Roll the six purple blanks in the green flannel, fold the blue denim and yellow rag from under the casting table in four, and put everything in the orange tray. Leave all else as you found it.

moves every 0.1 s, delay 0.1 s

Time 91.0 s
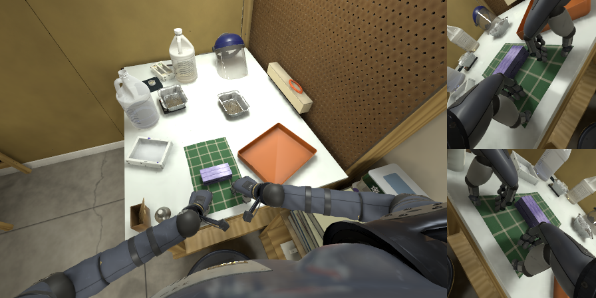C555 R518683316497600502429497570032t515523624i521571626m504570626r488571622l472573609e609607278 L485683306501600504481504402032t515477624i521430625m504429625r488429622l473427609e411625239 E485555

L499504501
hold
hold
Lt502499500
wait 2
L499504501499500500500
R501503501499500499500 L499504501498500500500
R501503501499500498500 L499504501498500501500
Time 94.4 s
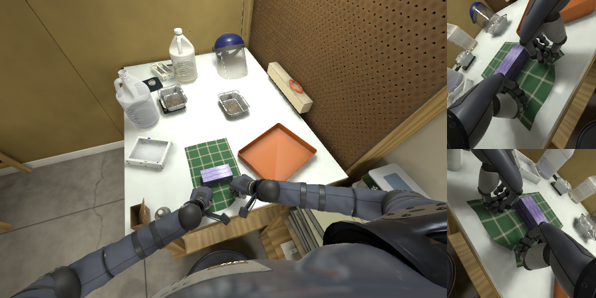C555 R516683318500600500429500570000t517547620i520560626m505556624r488553622l472555609e607608281 L486683309500600500482500402000t515457624i521444625m504445625r488448622l472445609e412625242 E485555

Rm500493497l500499500 Lt500496500i500505500m500505500r500505500l500505500
Rt501521489m500493497r500499500l500499500 Lt500496500i500505500m500505500l500504500
Rm500493497 L499503499i500505500m500505500
Ri495480492r500499500l500499500 Li500507498m500505499
Rm500493497r500499500l500499500 Lt502482494i499509496m500504498
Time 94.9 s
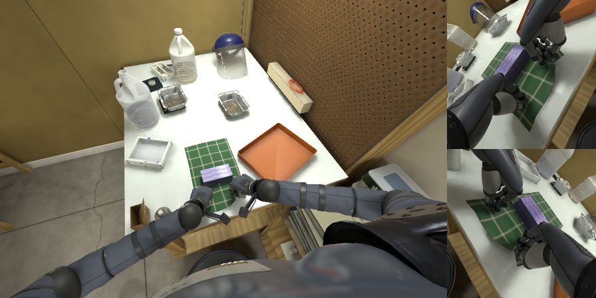C555 R516683318500600500429500570000t518548620i524559626m504554624r488552622l472554609e607608281 L485683309500600501482501402000t514457626i522448626m504451626r488453622l472451609e412625242 E485555

Ri496479491r500499500 Lt504469487i498516493m500506496
Rt502521488 Lt505461479i497520490m501508494
Rt502522488r500499500l500499500 Lm501508495
Ri496479491m501493497 Lt505467482
Rt501522488 Lt506470483i496519491m501510495
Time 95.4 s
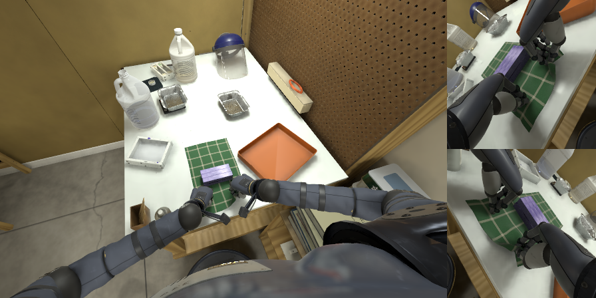C555 R516683318500600500429500570000t518548620i522559626m503553624r488551622l472553609e607608281 L485683309500600500482500402000t514448623i523449625m503450625r488453622l472451609e412625241 E485555

Ri497478491 Lt506470483
hold
hold
Rr500499500
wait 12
L499501500t505471484
L499498500t504482491i497513494m500506497r500498500l500498500
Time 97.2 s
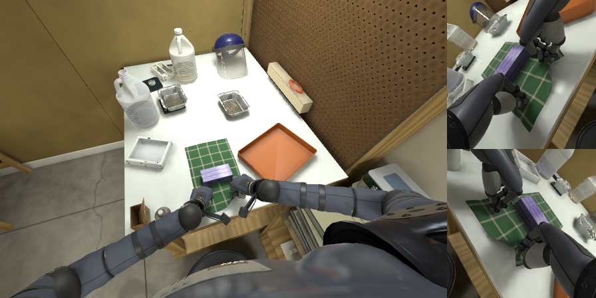C555 R516683318500600500429500570000t517548620i516560626m503553624r488550622l472552609e607608281 L486683309500600500482500402000t514448623i522449626m504450625r488453622l472451609e412625242 E485555

L499496500498500501500t501508501i499499499m500495500r500494499l499492500
L500495500t501510501m500498500r500495500l500495500
L500497499499500500500t502518501i500491500m500490500r500489500l500488500
L500498497t502512502i499498500m500497501r500496500l501496500
L500499496t501518502i500489500m500492500r500492500l500493500
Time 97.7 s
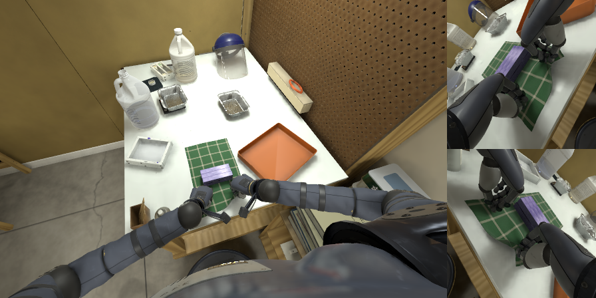C555 R516683318500600500429500570000t517548620i516560626m503553624r488550622l472552609e607608281 L485681308499600498482498402003t515461624i521442626m504443625r488443621l472440609e412624242 E485555

L500500496t500506501i500497500m500497500r500496500l500496500
L499501496t500512500i500489500m500488500r500491500l500489500
L499500497t500503500i500498500m500496500r500496500l500496500
L500500497t500510500i500491500m500490500r500490500l501491500
L500500496t500502500i500498500m500498500r500496500l500497500
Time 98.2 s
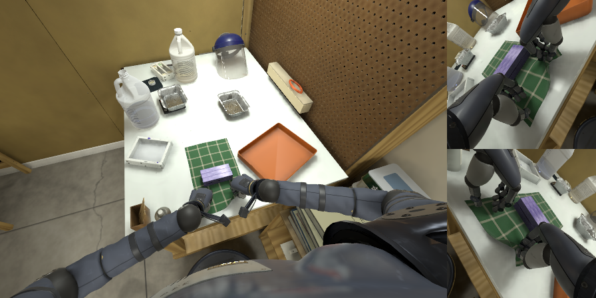C555 R516683318500600500429500570000t517548620i516560626m503553624r488550622l472552609e607608281 L485681306499600498482498402023t515472624i521434626m504434625r488435621l472432610e412624240 E485555

L500500496t500509500i500491500m500491500r500490500l500491500
L500500497
L500502498
L500504499
L500505500
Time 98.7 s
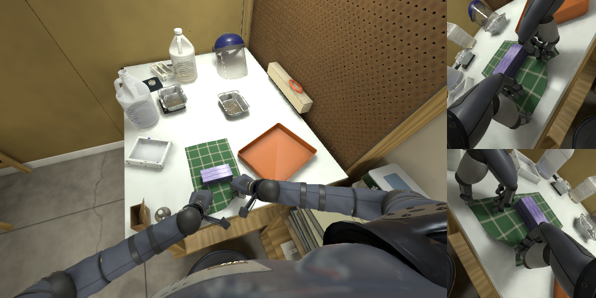C555 R516683318500600500429500570000t517548620i516560626m503553624r488550622l472552609e607608281 L485682304499600498482498402040t515481624i521425626m504426625r488425622l472423610e411625239 E485555

L500504501
Ll500499500
L500501500
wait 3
L500502500i499499500
L500504500
L500505500
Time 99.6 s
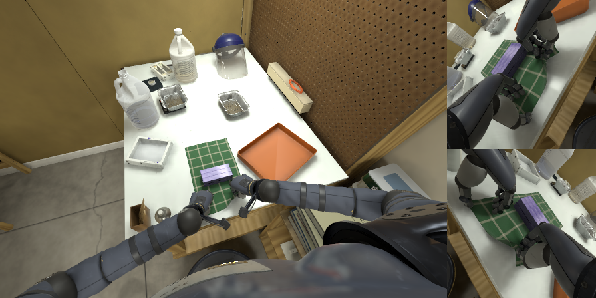C555 R516683318500600500429500570000t517548620i516560626m503553624r488550622l472552609e607608281 L485683304500600499482499402040t515481624i521426625m504426625r488425622l472423610e412625239 E485555

hold
hold
Li501498500m500499501
hold
hold
Lt501500500m501498501
Li500498501
hold
hold
Lm500498501
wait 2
Li500497500
L499505500500500500500m499497501
L499505499501500500500
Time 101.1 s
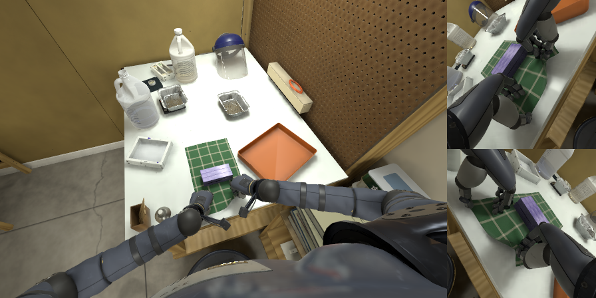C555 R516683318500600500429500570000t517548620i516560626m503553624r488550622l472552609e607608281 L485683305500600500482500402040t515481624i521426625m504426625r488425622l472423610e412625239 E485555

L499504499501500500500i501497501
Li501499501
L499505500
hold
L499505500500500500500i500501500m500499501
hold
L499504500t500500501
Li500501500
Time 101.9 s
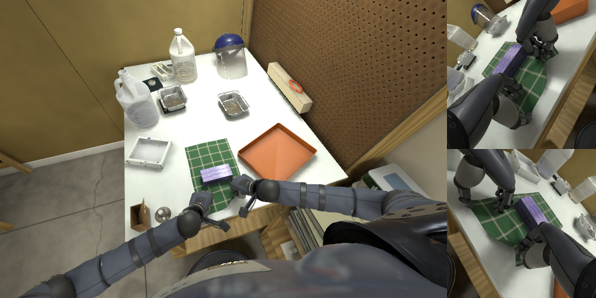C555 R516683318500600500429500570000t517548620i516560626m503553624r488550622l472552609e607608281 L485683304500600501482501402042t515481625i521424626m504424626r488425622l472423610e411625238 E485555

L499505500i499501499m501500500
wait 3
L499504500
Lt500495499i500501500m500502499r500505500l500506500
L499504501t501488498i500505500m500504499
L499504502t502477494i500511498m500507498
L499504503t504467489i500516496m500509497r500502500
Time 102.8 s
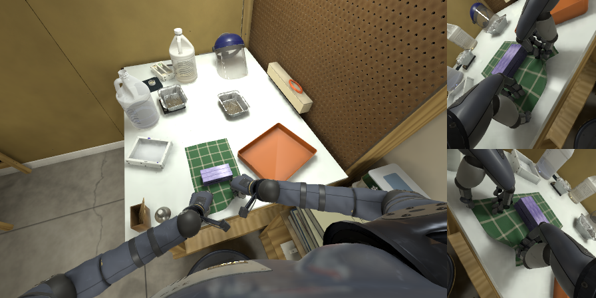C555 R516683318500600500429500570000t517548620i516560626m503553624r488550622l472552609e607608281 L485683305500600501481501402027t515471623i521429625m505428625r488429622l472428610e412625238 E485555

L500504503t503471489i500516496m500510498r500504500l500503500
L500503502t501484494r500505500l500504500
L500503502t500496499i500507499m500505500r500506500l500505500
Lt500501502i500505500r500506500l500506500
L500504502t500502502i500504500m500503501r500505500l500505500
